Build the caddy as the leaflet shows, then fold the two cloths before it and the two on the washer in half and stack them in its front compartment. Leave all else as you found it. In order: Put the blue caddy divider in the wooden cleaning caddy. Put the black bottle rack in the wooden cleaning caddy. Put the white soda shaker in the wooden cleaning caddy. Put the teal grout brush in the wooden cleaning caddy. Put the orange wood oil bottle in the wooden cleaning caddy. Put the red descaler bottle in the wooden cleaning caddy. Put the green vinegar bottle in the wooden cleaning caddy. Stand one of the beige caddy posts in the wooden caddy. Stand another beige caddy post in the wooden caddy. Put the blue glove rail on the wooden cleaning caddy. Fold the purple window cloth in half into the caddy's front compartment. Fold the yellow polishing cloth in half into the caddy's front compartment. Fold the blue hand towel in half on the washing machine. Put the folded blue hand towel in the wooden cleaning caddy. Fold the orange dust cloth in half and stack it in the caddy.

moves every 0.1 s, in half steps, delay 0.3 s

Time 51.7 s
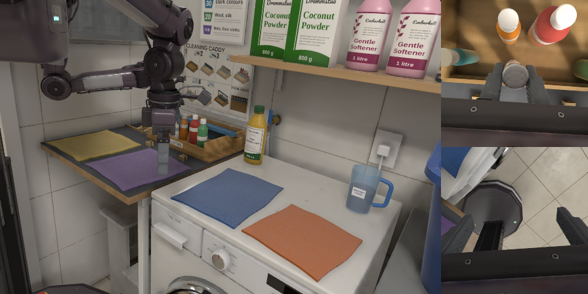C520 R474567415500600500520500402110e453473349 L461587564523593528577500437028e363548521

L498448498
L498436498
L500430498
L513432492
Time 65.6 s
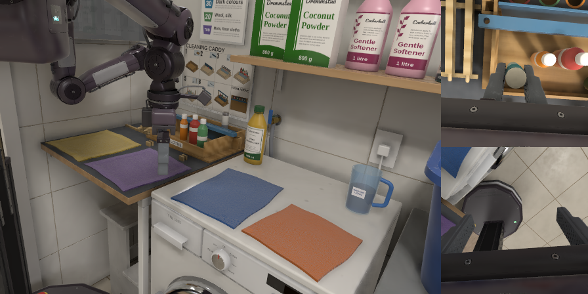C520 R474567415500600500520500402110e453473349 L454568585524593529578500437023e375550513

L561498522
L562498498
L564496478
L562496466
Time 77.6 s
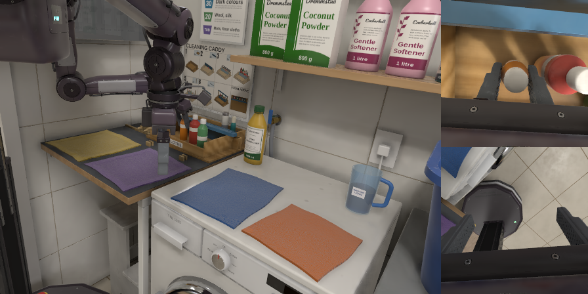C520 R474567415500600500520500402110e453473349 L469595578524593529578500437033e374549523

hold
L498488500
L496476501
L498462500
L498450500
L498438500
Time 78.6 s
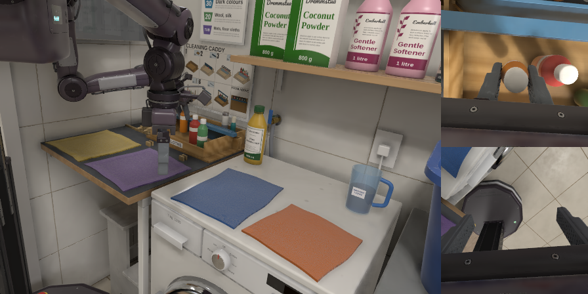C520 R474567415500600500520500402110e453473349 L469584578524593529577500437033e375549522

L542482543
L552494544
L558496539
L560496530
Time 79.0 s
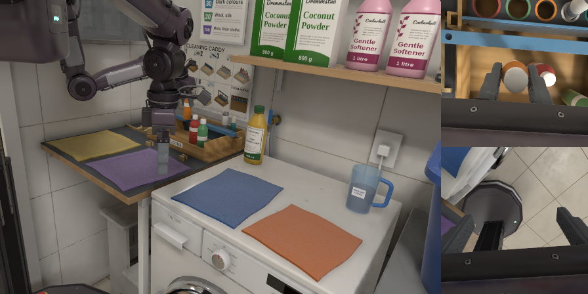C520 R474567415500600500520500402110e453473349 L473571582524593529577500437033e383548525

L561496522
L563498520
L563500518
L552510515
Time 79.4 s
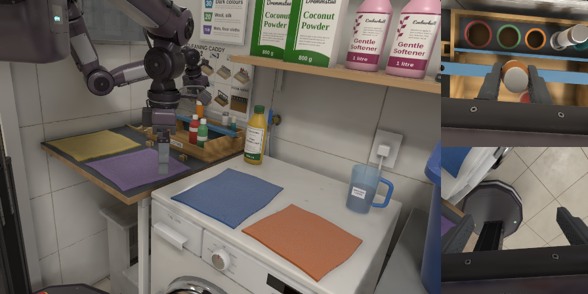C520 R474567415500600500520500402110e453473349 L488571591523593529578500437033e399542534

L536522511
L519532504
L504534497
L496528497
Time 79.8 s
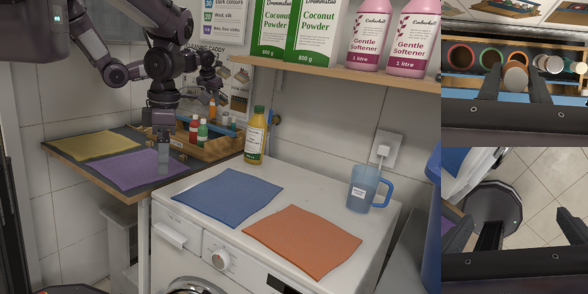C520 R474567415500600500520500402110e453473349 L500572595523593529578500437033e407537538

L496518497
L498506498
hold
hold
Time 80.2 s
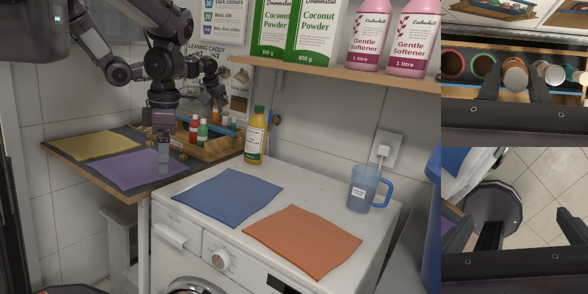C520 R474567415500600500520500402110e453473349 L503580595524593529578500437033e408536538

L498498498
L498502498
L498506498
L498508498
L498508498
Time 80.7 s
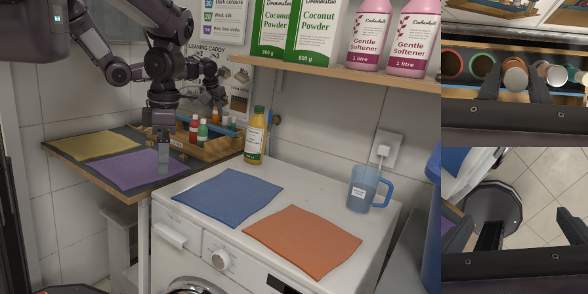C520 R474567415500600500520500402110e453473349 L503581595524593529578500437033e408536538

L498508498
L498508498
L498508498
L498508498
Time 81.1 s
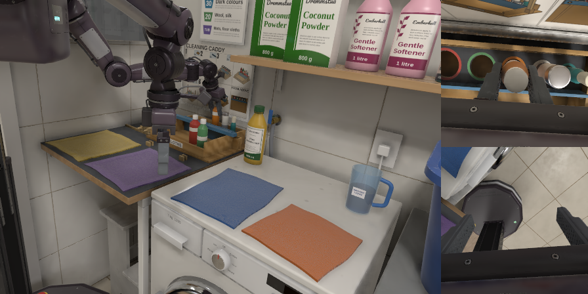C520 R474567415500600500520500402110e453473349 L503583595524593529578500437033e408536538

L498506498
L498506498
L498508498
L496508499
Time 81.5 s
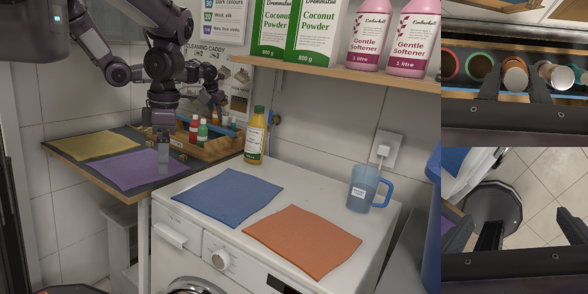C520 R474567415500600500520500402110e453473349 L503586595524593529578500437033e408536538

L496506499
L498508500
L498508500
L498506498
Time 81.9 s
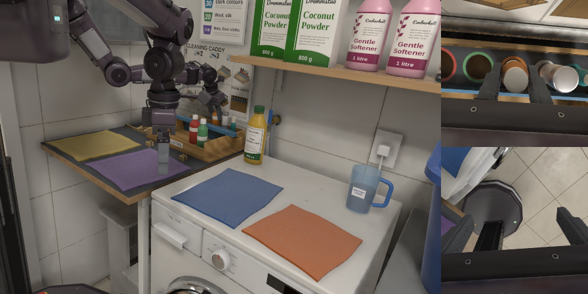C520 R474567415500600500520500402110e453473349 L503588595524593529578500437033e408536538

L498508498
L498508498
L498506498
L498508498
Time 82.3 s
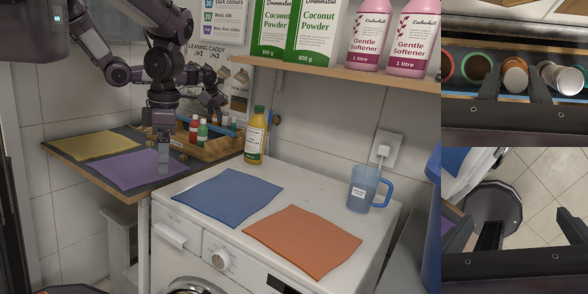C520 R474567415500600500520500402110e453473349 L503590595524593529578500437033e408536538

L498508498
L498506498
L498506498
L498508498
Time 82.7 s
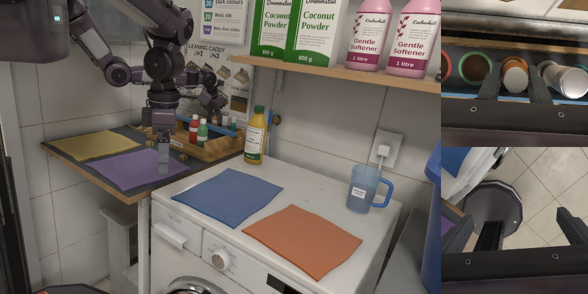C520 R474567415500600500520500402110e453473349 L503593595524593529578500437033e409536538

L496508501
L496508501
hold
L498498498
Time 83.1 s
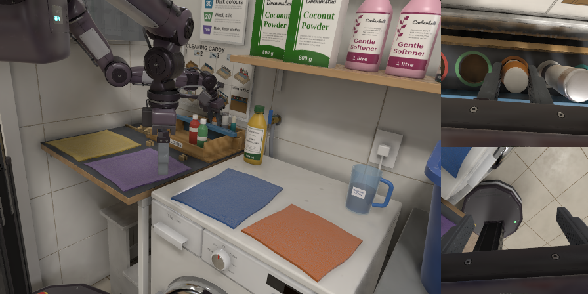C520 R474567415500600500520500402110e453473349 L503595595524593529577500437033e409536538

hold
hold
hold
hold
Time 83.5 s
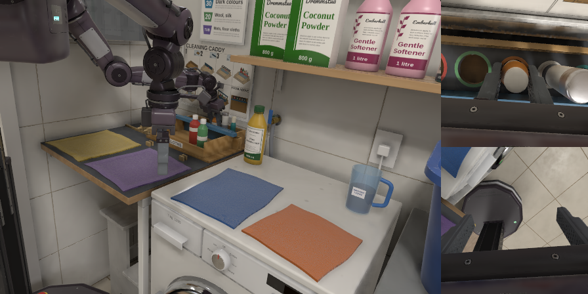C520 R474567415500600500520500402110e453473349 L503595595524593529577500437033e409536538

L496498499
L496498499500500500508
hold
hold
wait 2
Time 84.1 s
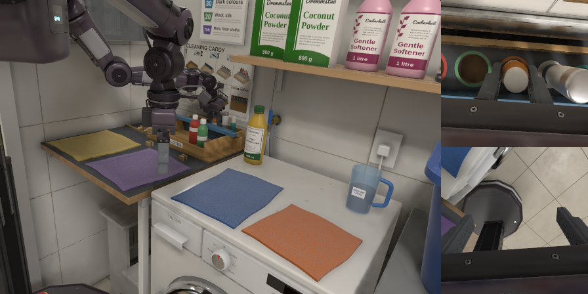C520 R474567415500600500520500402110e453473349 L503595595524593529577500437033e409536538

hold
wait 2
L494486497
L491472491
L488460485
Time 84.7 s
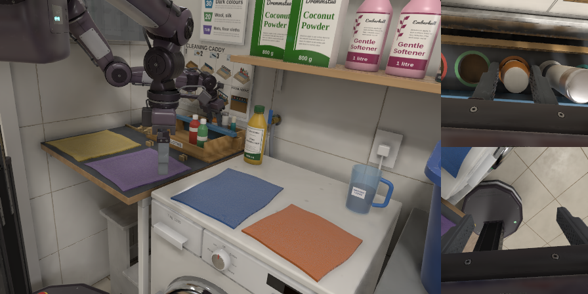C520 R474567415500600500520500402110e453473349 L503595595524593529577500437041e409536538

L484448482
L479438477
L474432471
L467438462
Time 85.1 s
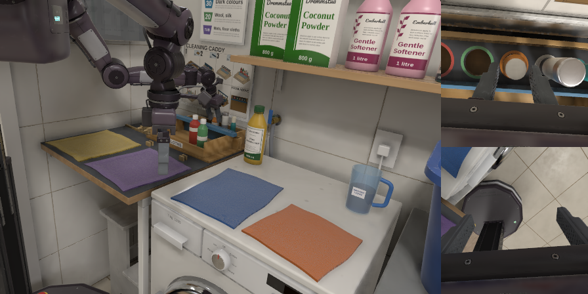C520 R474567415500600500520500402110e453473349 L501589593524593529577500437041e407537537

L460450453498500500507
L453472446
L448492440500500500513
L445502437
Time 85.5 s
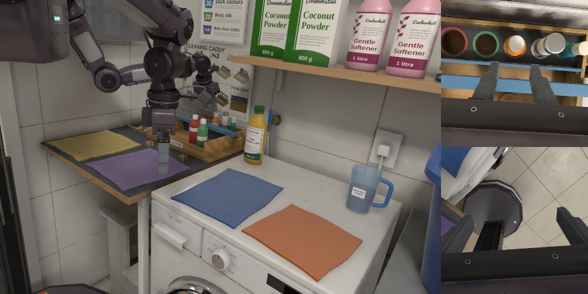C520 R474567415500600500520500402110e453473349 L494574584524593529577499437041e399542533

L448508438500500500517
L457530451
L470550468
L486562488
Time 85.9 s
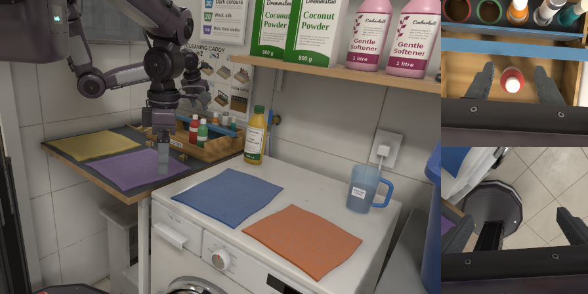C520 R474567415500600500520500402110e453473349 L483573572525592529577499437057e389546529

L503564504
L509556511
L508544513
L506530511
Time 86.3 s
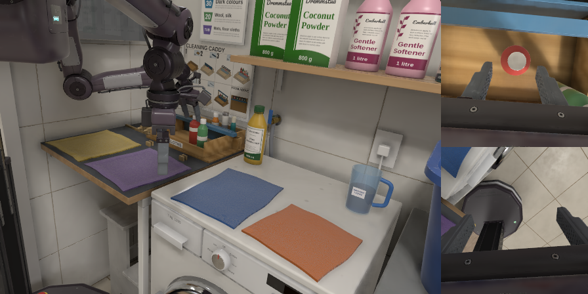C520 R474567415500600500520500402110e453473349 L479584567524593529577500437058e379548527

L503518506
L500508502
hold
hold
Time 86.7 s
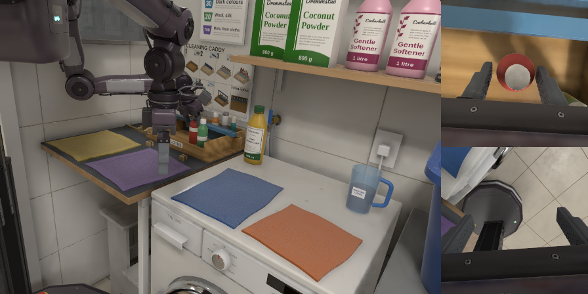C520 R474567415500600500520500402110e453473349 L481593569524593529577500437058e380548526

L498498500500500500497
hold
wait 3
L498498500500500500497
hold
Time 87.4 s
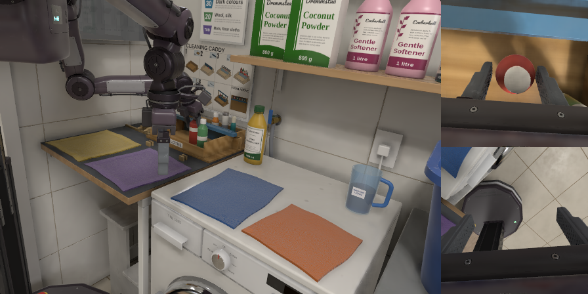C520 R474567415500600500520500402110e453473349 L481594569524593529577500437058e381548526

L498500500500500500497
hold
L498498500500500500497
hold
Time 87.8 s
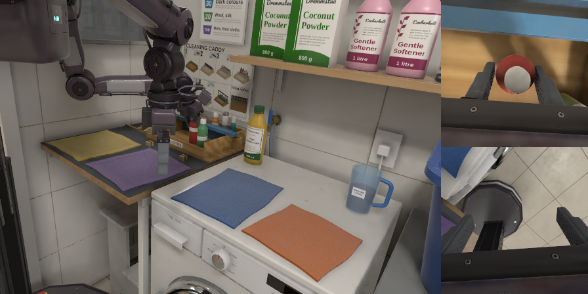C520 R474567415500600500520500402110e453473349 L481594569524593529577500437052e381548527

L498498500500500500497
hold
L498498500500500500497
hold
L498498500500500500497
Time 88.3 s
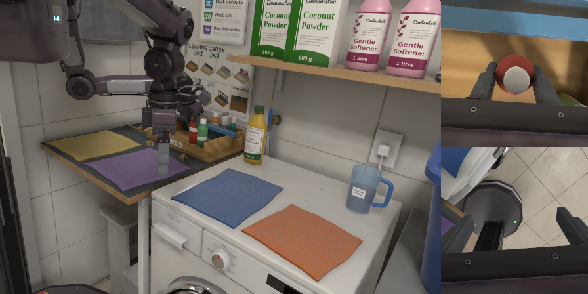C520 R474567415500600500520500402110e453473349 L481594569524593529577500437045e381548527

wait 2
L496486499500500498497
L496472499
L498458500
L498444500
L498432500
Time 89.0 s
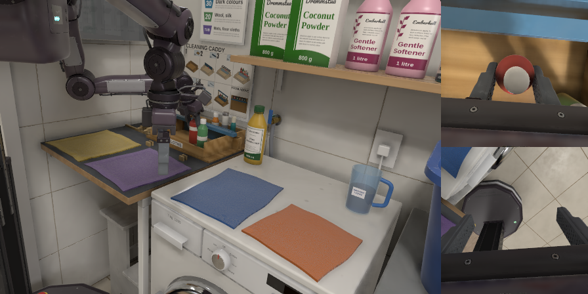C520 R474567415500600500520500402110e453473349 L481593569524593529577499437044e381548526

L498426502
L496430519
L495442539
L494466559
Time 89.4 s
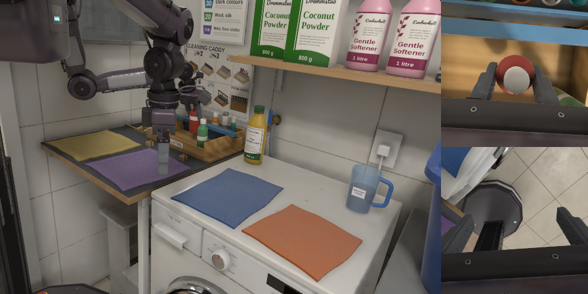C520 R474567415500600500520500402110e453473349 L481580570524593529577499437044e382548527

L495486571
L494496575
L492498578
L492496578
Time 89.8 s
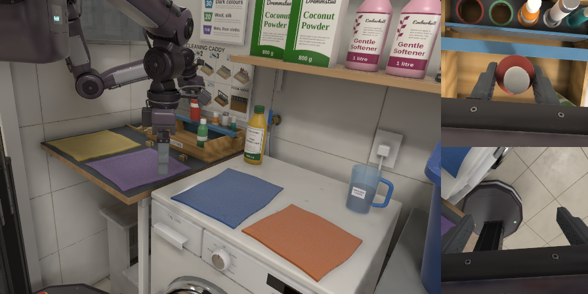C520 R474567415500600500520500402110e453473349 L480570580524593529577499437044e387547528

L494496575
L494496575
L493498573
L494508563
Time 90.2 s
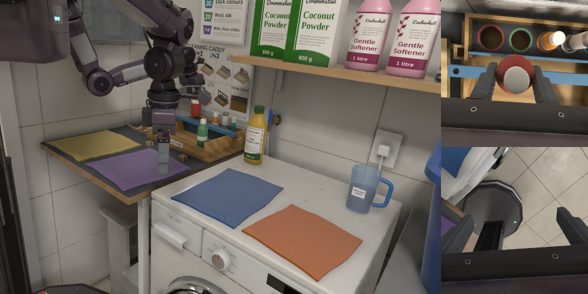C520 R474567415500600500520500402110e453473349 L479570597524593528577499437044e394545531

L494520547
L495530525
L497532506
L497528496
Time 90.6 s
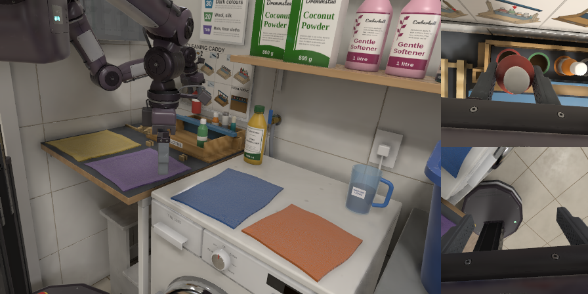C520 R474567415500600500520500402110e453473349 L479572613524593528577499437044e399541537

L497518494
L497508496
hold
hold
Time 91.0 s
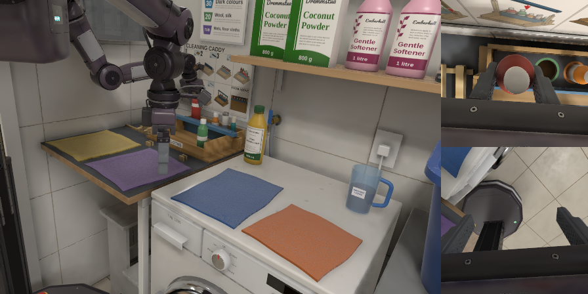C520 R474567415500600500520500402110e453473349 L479579615524593528577499437044e399540538

hold
hold
hold
L497494496
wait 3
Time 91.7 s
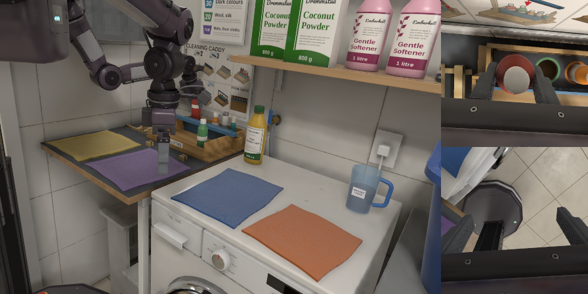C520 R474567415500600500520500402110e453473349 L478580615524593529577499437044e399540538

L500500498
L500504498
L498506498
L496506497
L497506496
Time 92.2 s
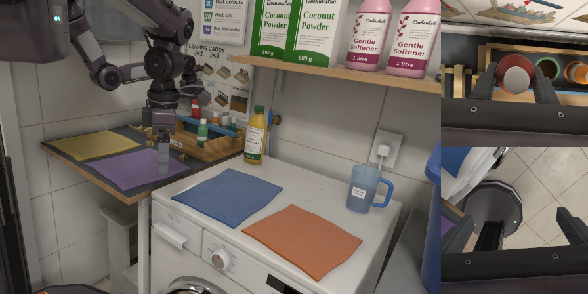C520 R474567415500600500520500402110e453473349 L479580614524593529577499437044e399540538

L498506498
L498506498
L498508498
L498508498
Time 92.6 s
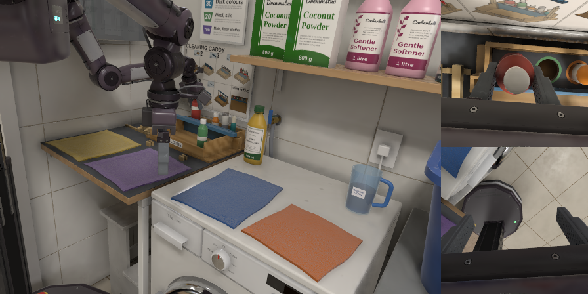C520 R474567415500600500520500402110e453473349 L479582614524593528577499437044e399541537

L498508498
L498506498
L498506498
L498506498
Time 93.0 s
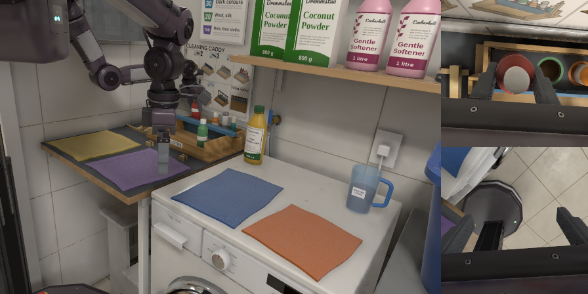C520 R474567415500600500520500402110e453473349 L479585614524593528577499437044e398541537

L498508498
L498508498
L498506498
L498506498
